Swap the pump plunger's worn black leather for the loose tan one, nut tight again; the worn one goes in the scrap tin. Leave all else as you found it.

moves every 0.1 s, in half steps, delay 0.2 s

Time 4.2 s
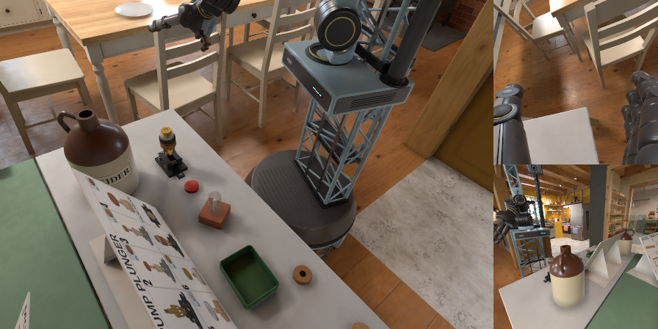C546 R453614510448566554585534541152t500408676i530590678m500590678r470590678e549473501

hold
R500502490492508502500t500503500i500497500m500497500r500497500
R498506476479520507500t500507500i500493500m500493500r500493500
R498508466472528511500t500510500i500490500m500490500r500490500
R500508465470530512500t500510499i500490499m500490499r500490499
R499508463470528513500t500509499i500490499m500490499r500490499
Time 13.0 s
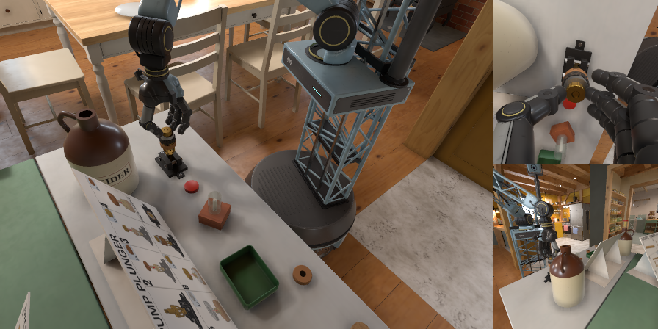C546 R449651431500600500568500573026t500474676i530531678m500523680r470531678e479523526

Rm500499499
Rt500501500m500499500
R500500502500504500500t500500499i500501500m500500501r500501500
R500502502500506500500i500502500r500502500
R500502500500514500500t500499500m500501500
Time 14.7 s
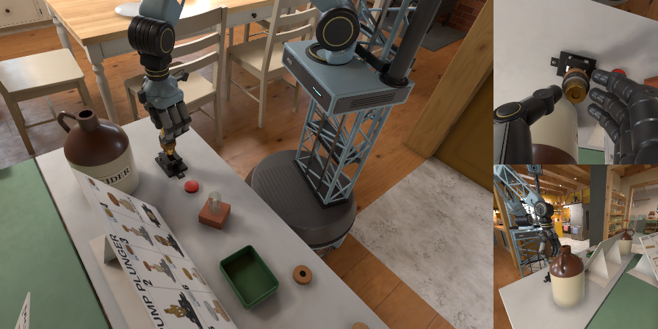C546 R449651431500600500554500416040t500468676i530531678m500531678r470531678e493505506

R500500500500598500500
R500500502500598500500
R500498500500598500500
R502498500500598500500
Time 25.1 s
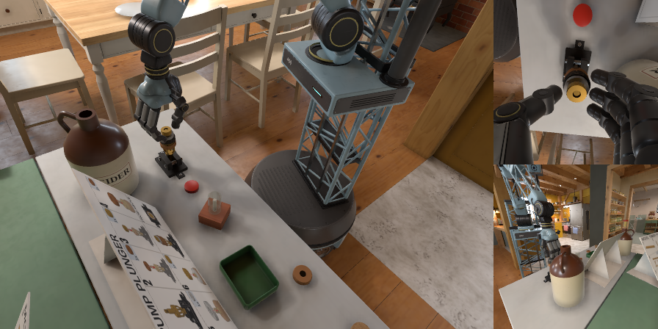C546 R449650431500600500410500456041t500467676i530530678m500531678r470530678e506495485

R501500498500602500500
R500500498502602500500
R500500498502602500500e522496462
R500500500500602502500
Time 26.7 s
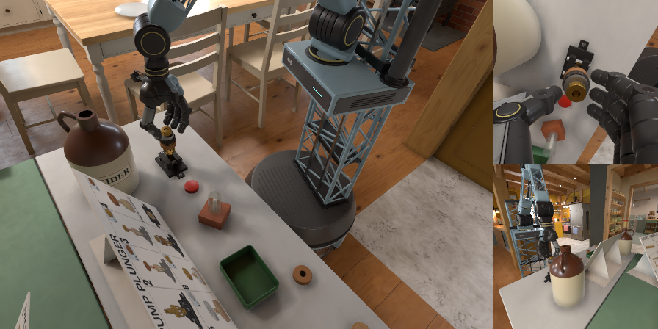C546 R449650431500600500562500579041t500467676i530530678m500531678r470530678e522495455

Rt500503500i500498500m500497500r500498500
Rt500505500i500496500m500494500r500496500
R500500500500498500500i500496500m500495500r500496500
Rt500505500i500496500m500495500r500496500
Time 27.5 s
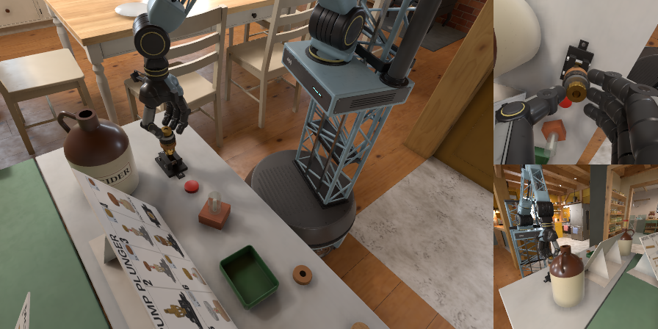C546 R449650431500600500560500580029t500474676i530524678m500526678r470524678e522495455

R500500502500452500500t500519492i500492497m500487497r500492497
R500500502500418500500t500525489i500488496m500484495r500488496
R501498504500400500500t500522490
R501498504500398500500i500494499m500482495r500494499
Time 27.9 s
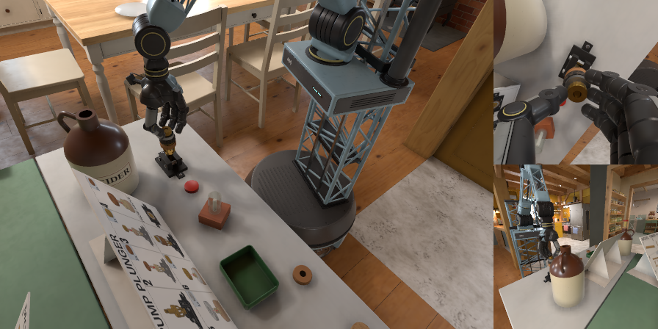C546 R449651430500600500530500595026t500477675i530517675m500526678r470517675e520494458

R499498506498398500500t500519492i500499500m500482495r500499500e477496549
R499496506498396500500t500516494i500501501m500483496r500501501
R498496507498396500500t500514495i500503501m500485496r500503501
R497498505500396500500t500513495i500503501r500503501
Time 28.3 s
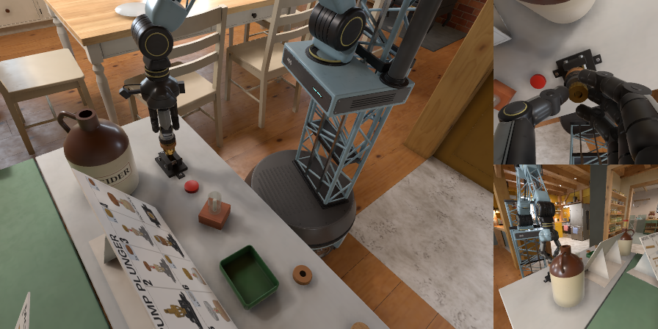C546 R450650430500600500448500585026t500478675i530512674m500527678r470512674e516493467

R497498505500398500500t500511496i500504501m500487496r500504501
R497498503500398498500t500510496i500503501r500503501e473504548
R497498503500396498500m500488497
R497498503498396499500t500511496
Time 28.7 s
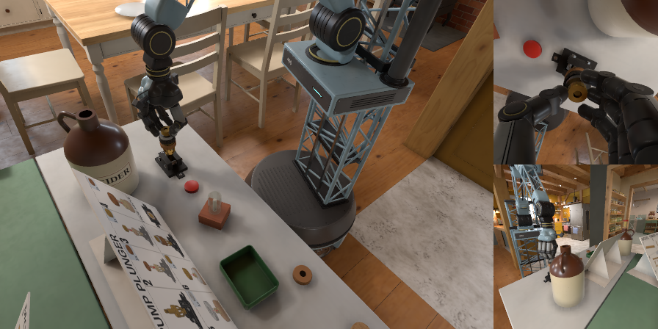C546 R450650431500600501403500526026t500476675i530516676m500526678r470516676e512494475

R496498501498396500500t500513495
R498498500500398500500t500514495i500499500m500488497r500499500
R498498500500398500500m500487497
R498498499500396498500t500514495m500487496e471514548
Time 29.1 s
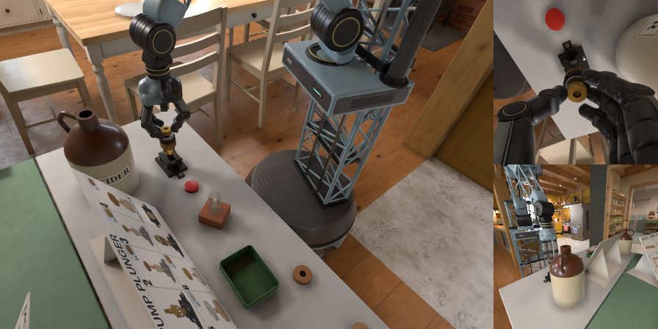C546 R449650431499600500412500452026t500476675i530516676m500526679r470516676e507495484

R498498499500396498500
R500498498500396500500t500512496
R500498498500396500500i500501500m500488496r500501500
R500498498500398498500t500511497m500488497
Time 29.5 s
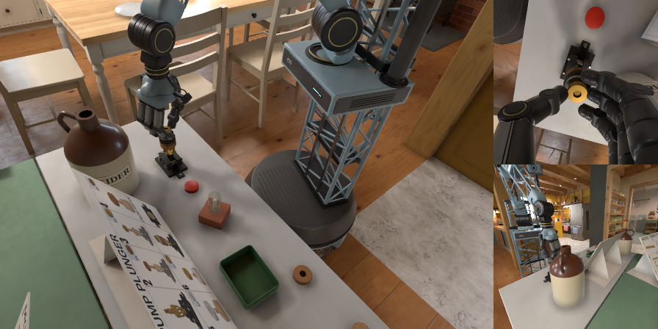C546 R449650432499600500470500405026t500476675i530516676m500526679r470516676e501497493

R501500498501398498500t500510497i500501501m500489497r500501501e469524549
R501500498500398500500
R501500498500400500500
R503500497500402500500t500509497i500501500m500490497r500501500
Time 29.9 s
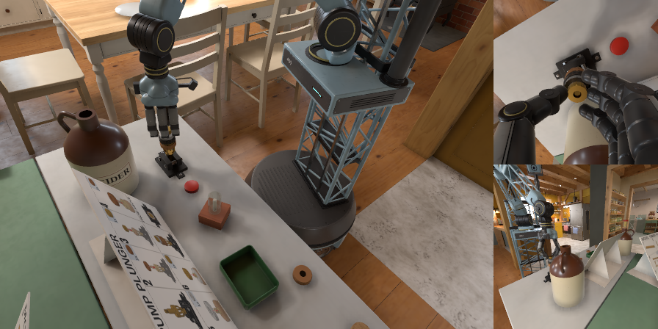C546 R449650431500600500543500410026t500476676i530517677m500526679r470517677e495502502

R503500497500402500500t500508497i500502500m500491497
R504500499502402500500t500507497r500502500e470534544
R504500499502404500500t500507498m500491498
R502500500500404498500t500510497m500490498r500501500
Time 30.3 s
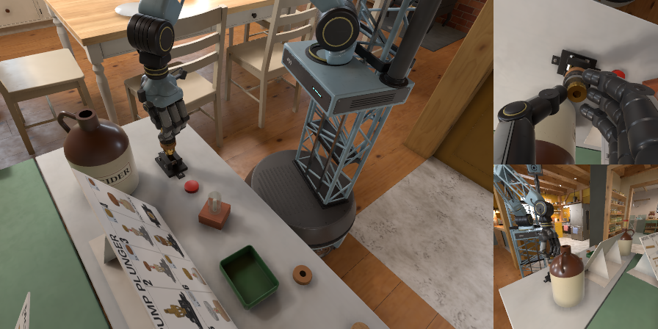C546 R449650431499600500588500452027t500475676i530518677m500526678r470518677e490508511

R502500500500404498500t500513496i500498500m500489497r500498500
R502500501500406500500
R502500501500406500500
R504502501500408500500t500510497m500490497e474540535
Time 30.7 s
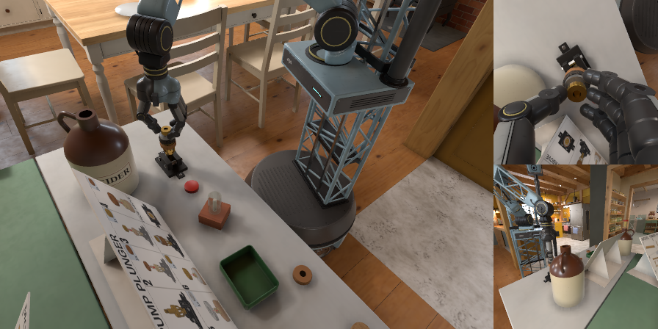C546 R449650431500600500598500521026t500476676i530517677m500526679r470517677e484515519

R502502501500412500500t500508497i500502500m500491497r500502500
R502500501500442500500t500507498m500492498
Rt500506498
Rm500491498
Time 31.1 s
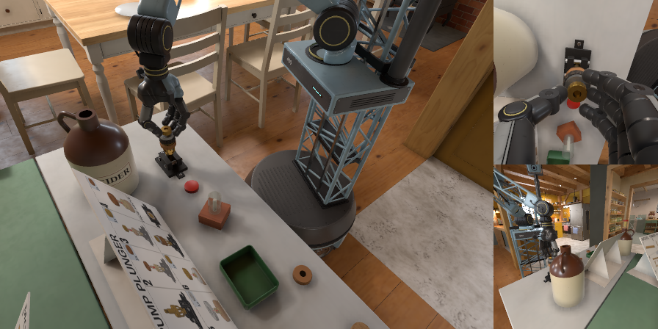C546 R449650430500600500569500572027t500476676i530518677m500526679r470518677e480522525

Rt500508497m500490497
Rt500507498m500492498
Rt500503499m500497499
Rt500499500m500501500
R500502502500504500500i500501500r500501500
R500502502500510500500t500499500m500501500
R500500502500538500500i500502500m500501500r500502500
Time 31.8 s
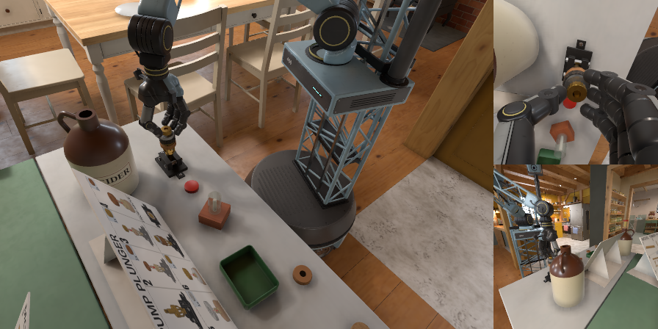C546 R449650431500600500570500571029t500474676i530519677m500527679r470519677e480522525

R500498502500570500500t500498500i500503500m500503500r500503500e517474477
R500498500500588500500t500493500i500508501m500506500r500508501
R500500500500592500500t500492499i500508501m500504499r500508501
R500498500500594500500i500507501m500501499r500507501
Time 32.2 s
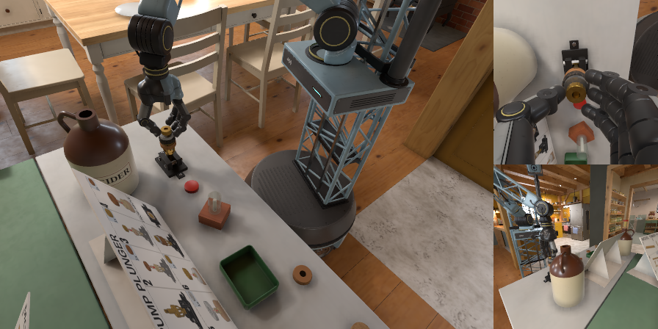C546 R449650431500600500594500534035t500471676i530523677m500530679r470523677e483517521

R500498500500594500500t500498500e524466463
R500498502500594500500t500501500
R500500502500594500500
R500498502500596500500i500501500r500501500
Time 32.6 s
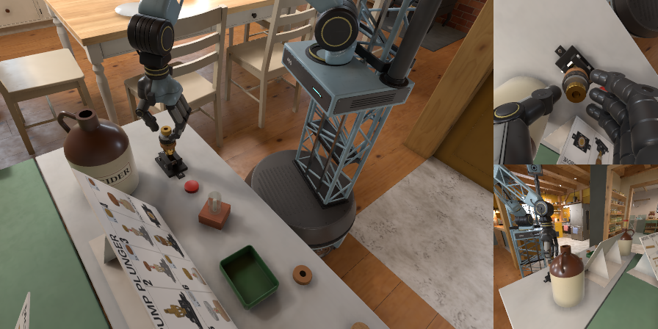C546 R449650431500600500591500458041t500467676i530529678m500531678r470529678e488510513

R500498500500598500500e523472461
R500498500500598500500
R500500500500598500500
R502500500500598500500
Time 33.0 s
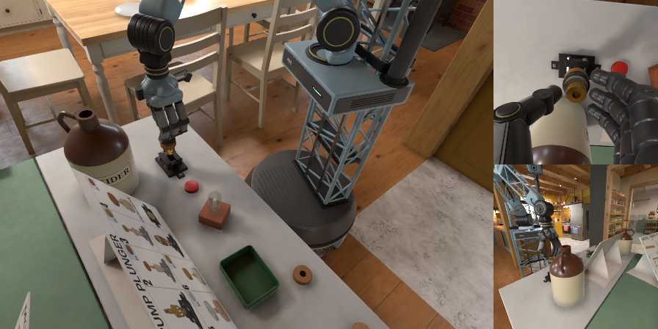C546 R449650431500600500539500408041t500467676i530530678m500531678r470530678e494503504

R502498501500598500500
R500498502500598500500
R500500502500600500500e524486463
R500500500500600500500
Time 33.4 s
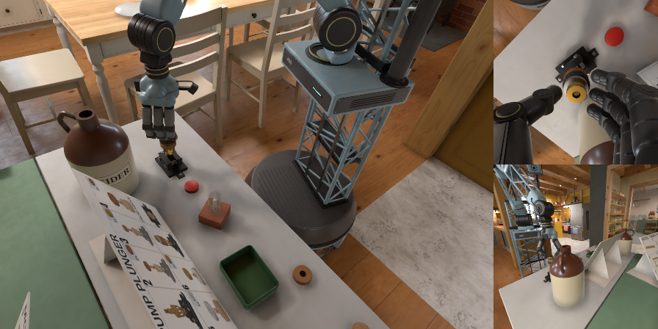C546 R449650431500600500476500403041t500467676i530530678m500531678r470530678e500498495

R502498500500600500500
R502498500500602500500
R500500500500602500500
R500500500500602500500
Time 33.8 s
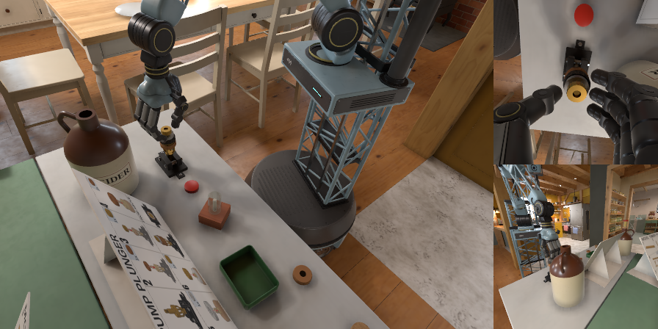C546 R449650431500600500416500446041t500467676i530530678m500531678r470530678e505495486

R500500498500602500500
R500498498500602500500e520494462
R500500500500602500500
R500500500500602500500
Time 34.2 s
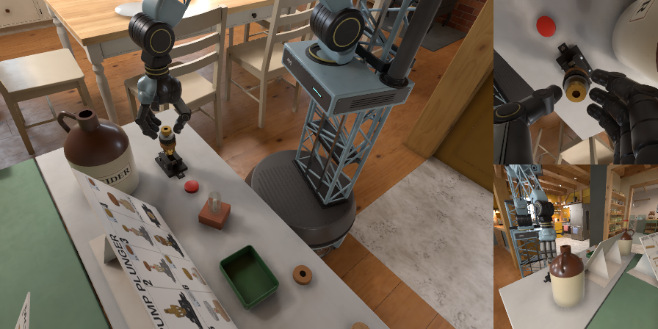C546 R449650431500600500402500519041t500467676i530530678m500531678r470530678e510494478

R502500500502602500500
R500500500502602500500
R500500500500602502500e520500464
R500500498500602502500
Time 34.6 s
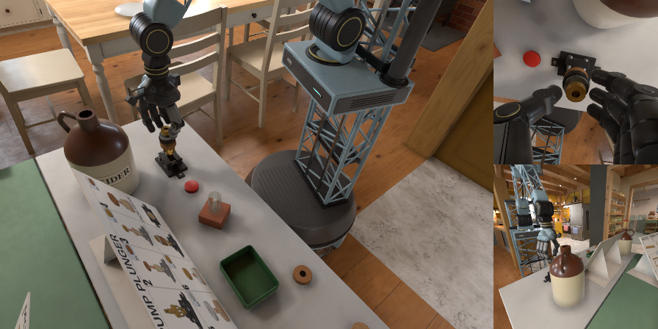C546 R449650431500600500450500587041t500467676i530530678m500531678r470530678e515493469

R500500500500602500500
R500500498500602500500
R500500500500602500500
R500500500502600500500
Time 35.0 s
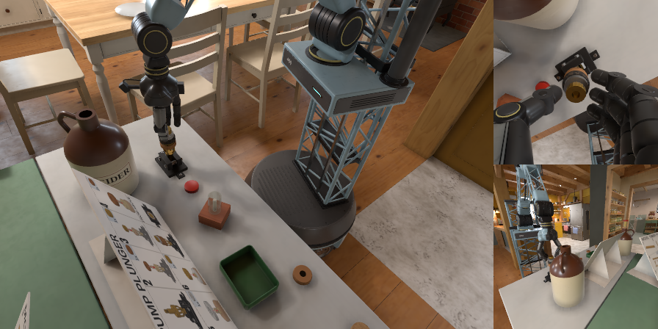C546 R449650431500600499515501599041t500467676i530530678m500531678r470530678e519493461

R500502500502570500500
R500500500500530500500
hold
hold
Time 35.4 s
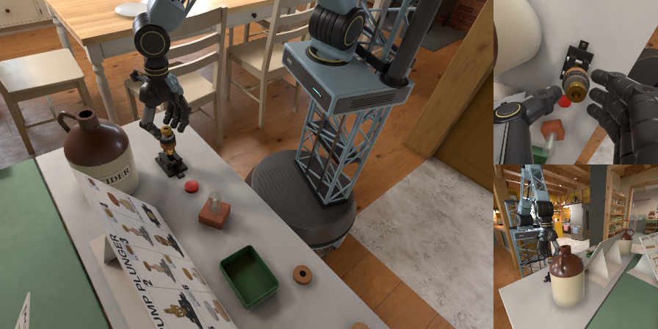C546 R449650431500600500562500579041t500467676i530530678m500531678r470530678e522494455

hold
Rt500504500i500496500m500496500r500496500
R498500500t500505500m500492500
R498500500500498500500i500496500m500495500r500496500
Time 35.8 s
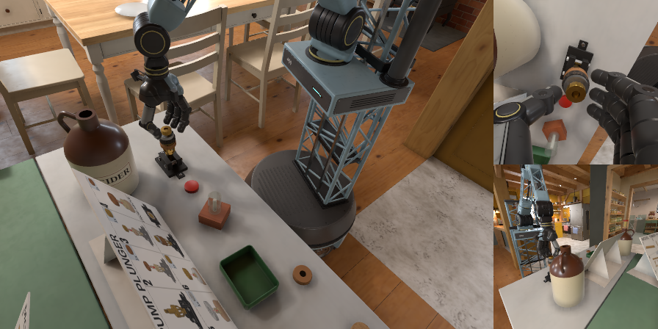C546 R449650431500600500561500579037t500469676i530529678m500529678r470528678e522494455

R500500500t500504500i500496500m500495500r500496500
R500500500500496500500t500504500i500496500m500500499r500496500
R500500500500494500500t500504500i500496500r500496500
R500500500500486500500t500505498i500499499m500496499r500499499
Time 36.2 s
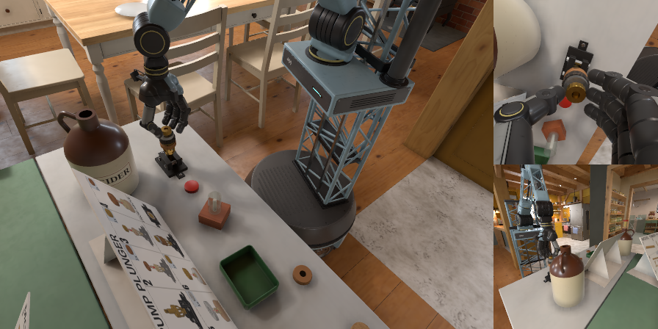C546 R449650431500600500560500580030t500473676i530524678m500526678r470524678e522494455

R500500500500452500500t500514495i500494498m500490498r500494498
R502500501500418500500t500524490i500489496m500484496r500489496
R500498502500402500500t500525489i500489496m500484495r500489496e480492544
R503498503500398500500t500524490i500492498m500482495r500492498
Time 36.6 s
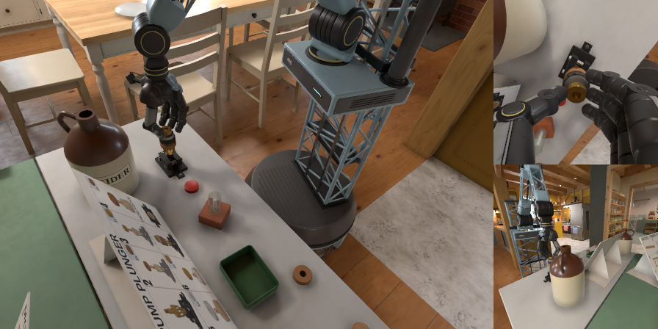C546 R449650431500600500530500595026t500476675i530518676m500525678r470518676e520494459

R501498506500396500500t500521492
R501496506500396500500t500518493i500500501m500482495r500500501
R499496506498398500500t500515494i500502501m500485496r500503501
R499498506498398499500t500512496i500504502m500487497r500504502
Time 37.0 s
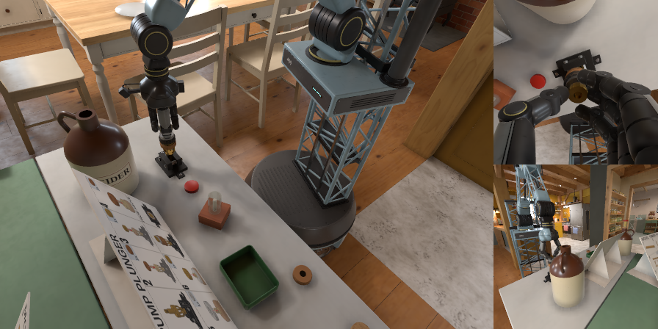C546 R449650430500600501448499585025t500478675i530511674m500526678r470511674e516493467

R498498507500398498500t500508497i500506502m500489497r500505502e475502549
R497498505500398500500t500507498m500490498r500505502
R497498505500398500500t500506498i500504501m500491498r500504501
R499498504500396498500m500491498
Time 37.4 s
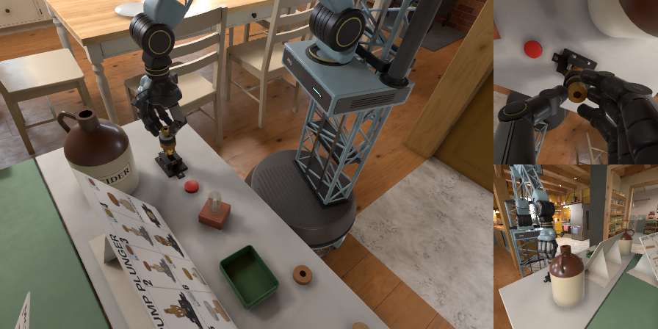C546 R449650431499600500403499526026t500476676i530516676m500525679r470516676e512493476

R499500502500396498500
R499500502500398498500t500509497i500500501m500490497r500499500
R499498502500398500500t500510497i500499500m500489497e473510548
R499500502500396500500
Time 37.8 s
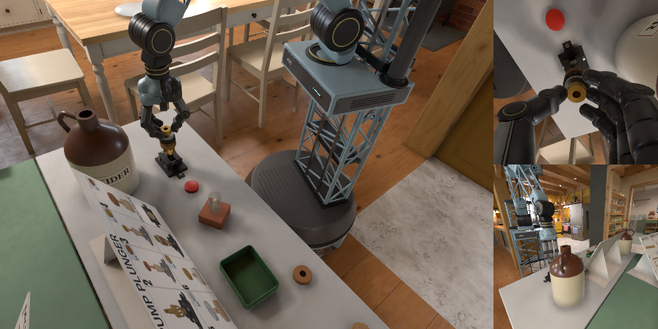C546 R449650431500600500408500461026t500476676i530518677m500525679r470518677e507495484

R499500502500398498500t500509497
R498500500500398498500t500508497m500491497r500501500
R498500500500398498500t500507498i500501500m500491498
R500500500500400500500
